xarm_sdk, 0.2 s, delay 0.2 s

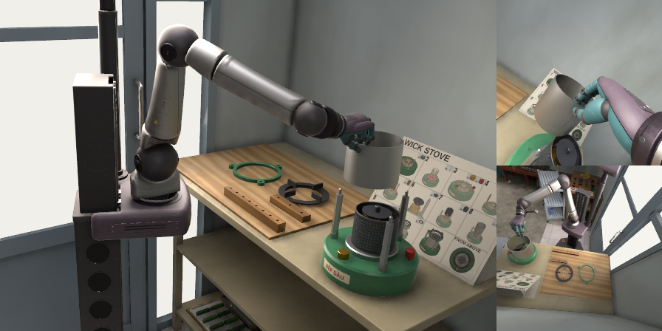R 561 -184 333, 50 25 -83, 74 36 56, 0, tips 14 40 124, 24 53 126, 6 55 125, -10 43 56, -22 42 51. Base. Camera -28 -1377 776, 23 90 -37, 97 -22 6
arm.set_servo_cartesian([561.3, -183.7, 332.6, 145.9, -0.3, 116.3])
arm.set_gripper_position(0)
arm.move_thumb(14.4, 40.1, 123.8)
arm.move_index(23.7, 53.5, 125.7)
arm.move_middle(5.7, 55.0, 125.4)
arm.move_ring(-10.4, 42.8, 56.1)
arm.move_little(-22.0, 41.8, 51.0)
base.move(0.0, 0.0, 0.0)

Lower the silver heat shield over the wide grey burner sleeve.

arm.set_servo_cartesian([538.5, -270.3, 326.5, 145.3, -0.3, 107.4])
arm.move_thumb(18.3, 59.3, 115.8)
arm.move_index(21.3, 43.4, 121.4)
arm.move_middle(5.8, 45.0, 120.2)
arm.move_ring(-10.7, 42.3, 55.7)
arm.move_little(-21.6, 41.7, 50.9)
